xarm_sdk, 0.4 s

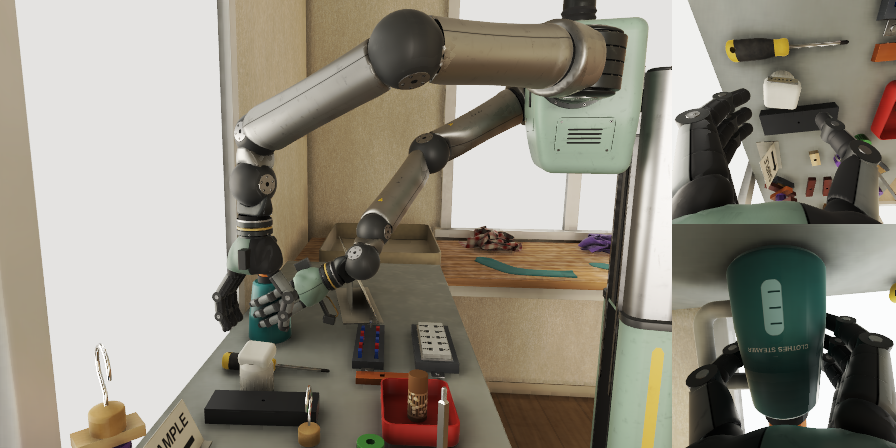R 665 200 71, 88 14 -45, -15 99 0, 72, tips 0 -47 145, 23 46 146, 0 42 147, -23 35 146. L 583 417 127, -1 1 -100, -100 -3 1, 75, tips 0 47 145, 23 -46 146, 0 -46 147, -23 -46 147. Base. Camera 224 1163 436, 28 -95 -17, -96 -28 0
right.set_servo_cartesian([664.8, 199.9, 71.3, 179.8, 63.0, -171.5])
right.set_gripper_position(486)
right.move_thumb(0.0, -47.4, 144.6)
right.move_index(23.0, 45.8, 145.9)
right.move_middle(0.0, 42.4, 146.6)
right.move_ring(-23.0, 35.0, 146.4)
left.set_servo_cartesian([582.8, 417.3, 127.4, 179.7, 0.6, -88.3])
left.set_gripper_position(507)
left.move_thumb(0.0, 47.2, 145.0)
left.move_index(23.0, -45.8, 146.4)
left.move_middle(0.0, -45.7, 146.8)
left.move_ring(-23.0, -45.9, 146.9)
base.move(0.0, 0.0, 0.0)

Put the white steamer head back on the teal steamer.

right.set_servo_cartesian([664.7, 200.5, 70.7, 180.6, 63.1, -170.8])
right.set_gripper_position(387)
right.move_thumb(0.0, -6.3, 134.7)
right.move_index(23.0, 17.9, 141.9)
right.move_middle(0.0, 16.6, 141.7)
right.move_ring(-23.0, 18.8, 143.4)
left.set_servo_cartesian([585.8, 416.7, 73.9, 180.2, 0.1, -88.3])
left.set_gripper_position(423)
left.move_thumb(0.0, 41.1, 145.0)
left.move_index(23.0, -41.4, 146.4)
left.move_middle(0.0, -41.5, 146.8)
left.move_ring(-23.0, -42.9, 146.9)
